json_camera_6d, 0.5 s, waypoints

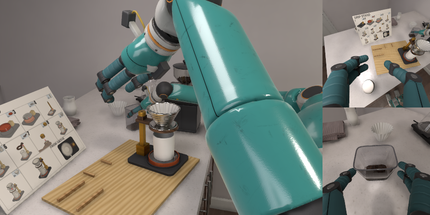R -107 24 1336, -51 41 75, 73 -25 63, 97, tips 0 -56 147, 12 58 148, -12 58 148. L -79 -35 536, -52 46 72, 71 -24 67, 35, tips 0 27 145, 12 -26 147, -12 -26 146. Base. Camera 579, -1 -94 -35
{"right": {"position": [-0.107, 0.024, 1.336], "rotation": [-0.452, -0.876, 0.170, 0.730, -0.254, 0.635], "gripper": 0.097, "thumb": [0.000, -0.056, 0.147], "index": [0.012, 0.058, 0.148], "middle": [-0.012, 0.058, 0.148]}, "left": {"position": [-0.079, -0.035, 0.536], "rotation": [-0.476, -0.857, 0.197, 0.707, -0.240, 0.665], "gripper": 0.035, "thumb": [0.000, 0.027, 0.145], "index": [0.012, -0.026, 0.147], "middle": [-0.012, -0.026, 0.146]}, "base": [0.000, 0.000, 0.000]}

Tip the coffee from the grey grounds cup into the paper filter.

{"right": {"position": [-0.122, 0.048, 1.364], "rotation": [-0.451, -0.876, 0.167, 0.729, -0.254, 0.636], "gripper": 0.106, "thumb": [0.000, -0.062, 0.145], "index": [0.012, 0.061, 0.146], "middle": [-0.012, 0.061, 0.146]}, "left": {"position": [-0.079, -0.035, 0.535], "rotation": [-0.476, -0.857, 0.197, 0.707, -0.240, 0.665], "gripper": 0.036, "thumb": [0.000, 0.027, 0.145], "index": [0.012, -0.026, 0.147], "middle": [-0.012, -0.026, 0.146]}, "base": [0.000, 0.000, 0.000]}
